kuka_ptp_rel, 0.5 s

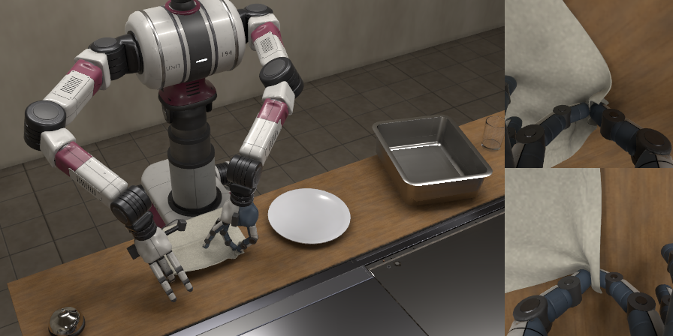R joints 94 49 72 77 104 59 -158, 636 -314 31, 16 24 -96, 99 0 17, 0, tips 0 -6 144, 23 78 145, 0 8 149, -23 78 145. L joints 95 -12 62 44 115 63 96, 617 -115 21, 5 -15 -99, 70 71 -7, 0, tips 0 10 143, 23 -78 145, 0 -6 144, -23 -78 145. Torso joints 227. Camera 1728 -638 1231, -70 36 -61, 47 89 -1

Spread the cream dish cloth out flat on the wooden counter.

L: PTP_REL {A1 -0.35, A2 0.28, A3 0.09, A4 0.54, A5 0.05, A6 -0.63, A7 0.09}
